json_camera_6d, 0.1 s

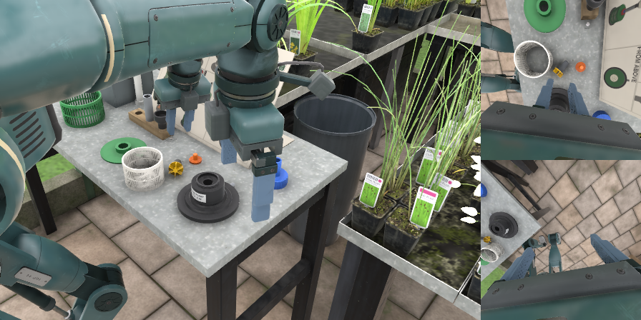R 4 27 532, -2 81 58, 33 56 -76, 110. L -138 -75 938, -17 73 67, 85 -23 47, 30. Base. Camera 1409, 2 -81 -58
{"right": {"position": [0.004, 0.027, 0.532], "rotation": [0.944, -0.173, 0.280, 0.328, 0.558, -0.762], "gripper": 0.110}, "left": {"position": [-0.138, -0.075, 0.938], "rotation": [-0.493, -0.649, 0.580, 0.853, -0.227, 0.470], "gripper": 0.030}, "base": [0.000, 0.000, 0.000]}

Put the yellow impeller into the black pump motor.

{"right": {"position": [0.004, 0.027, 0.532], "rotation": [0.944, -0.173, 0.280, 0.328, 0.558, -0.762], "gripper": 0.110}, "left": {"position": [-0.141, -0.063, 0.946], "rotation": [-0.357, -0.709, 0.608, 0.918, -0.145, 0.370], "gripper": 0.030}, "base": [0.000, 0.000, 0.000]}
